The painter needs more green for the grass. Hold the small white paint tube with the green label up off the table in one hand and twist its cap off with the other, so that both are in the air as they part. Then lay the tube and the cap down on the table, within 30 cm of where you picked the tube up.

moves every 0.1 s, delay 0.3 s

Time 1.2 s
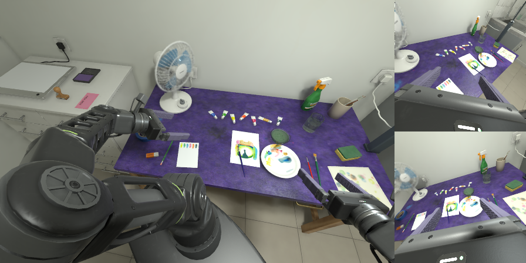C553 R590627304501551586599511493110e563540184 L479629353567561543555498417110e459546256

hold
L503502503
L507505507500499500490
L513510515500497500500
L521516524500496500481
L527521532500495501500
L531525536500494501488
L533526538501493500500
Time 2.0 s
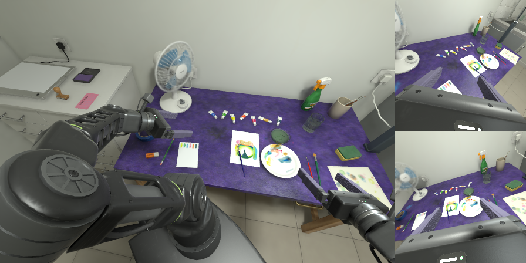C553 R590627304501551586599511493110e563540185 L483633359566561544558497418099e457545259

L532525538501492500500
L527522532500492501490
L521517525500493501500e490508534
L517513521501493501500e490509529
L516513519501494501500e492509528
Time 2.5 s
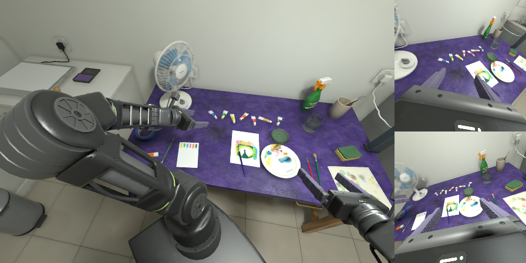C553 R590627304501551586599511493110e563540184 L500646378560561551566497425078e448545281

L517515518500494501491e519497536
L518515522500493501500e557483543
L519515526501491501500
R501500499 L522518529501490501491
L526522535500488501500e589507539
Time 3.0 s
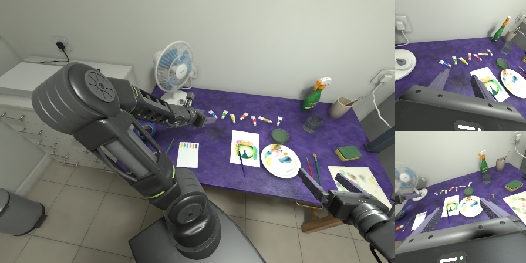C553 R590627304501551586599510493110e563540184 L511655390553562558575498434063e449548300

L528525538500486501491e583518534
L528526536501486500500
L525527532501489500496
L519529527501492500500
L513527521
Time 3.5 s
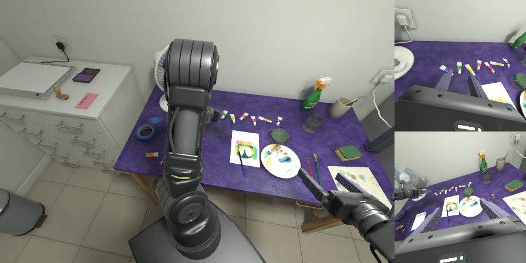C553 R590627304501552586599511493110e562540184 L524667408538564567587500451045e493547322

L507520513500498500500
L502511506
L501504501
hold
hold
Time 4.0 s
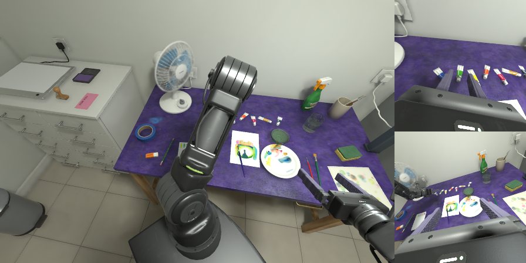C553 R590627304501552586599511493110e562540184 L532681420531563571591500459042e516562332

hold
hold
L499498499
L499497499
L499498499
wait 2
L501503502500500500497
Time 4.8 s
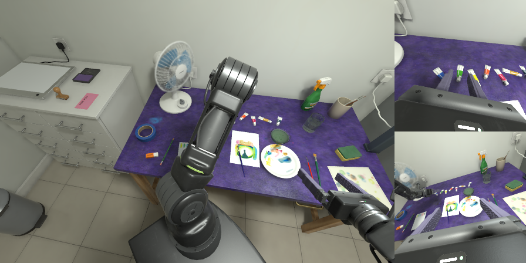C553 R590627304501552586599511493110e562540184 L532681420531563571591500460042e517563333

L502509505500500500496
L504517509
L506521511
L505520510500500499497
L503516508
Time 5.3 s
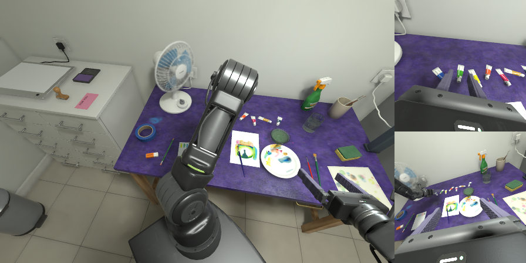C553 R590627304501552586599511493110e562540184 L532684422531563571591500460039e518565334

L502512506501500500497
L502508504
L501503502500500500500
hold
hold
